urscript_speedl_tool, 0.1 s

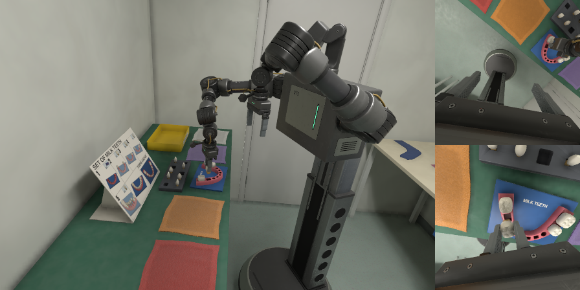R -10 681 1161, 0 100 0, -33 0 95, 25. L 177 375 978, 0 100 0, -33 0 94, 110. Base. Camera 1588, 2 43 90, 100 -6 0

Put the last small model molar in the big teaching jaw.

speedl(in_tool([0.004, 0.001, 0.065, 0.00, 0.00, 0.00]), a=5) # right
rq_move(255) # right
speedl(in_tool([0.000, 0.000, 0.000, 0.00, 0.00, 0.00]), a=5) # left
rq_move(0) # left
set_base([0.000, 0.000, 0.00])
